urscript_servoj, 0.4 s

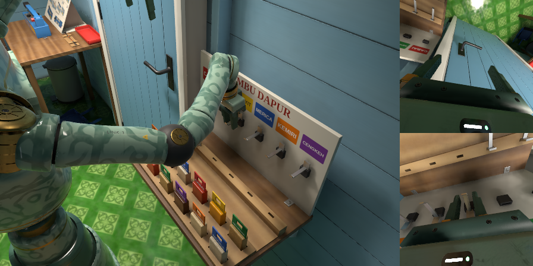R joints 74 22 -58 66 92 -113 72, 625 -193 168, 20 0 -98, 0 100 0, 28. L joints 131 25 -104 79 150 -122 102, 522 164 445, 18 14 -97, -16 98 11, 110. Torso joints 380. Base. Camera 98 -777 780, 44 63 -64, 82 -57 0
servoj([1.2835, 0.3841, -1.0073, 1.1518, 1.6033, -1.9722, 1.2480]) # right
rq_move(191) # right
servoj([2.2912, 0.4294, -1.8065, 1.3830, 2.6249, -2.1333, 1.7788]) # left
rq_move(0) # left
set_torso([0.380])
set_base([0.000, 0.000, 0.0000])

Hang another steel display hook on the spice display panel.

servoj([1.2048, 0.4723, -1.0606, 1.4667, 1.6593, -2.0372, 1.4989]) # right
servoj([2.2898, 0.4299, -1.8063, 1.3813, 2.6241, -2.1335, 1.7769]) # left
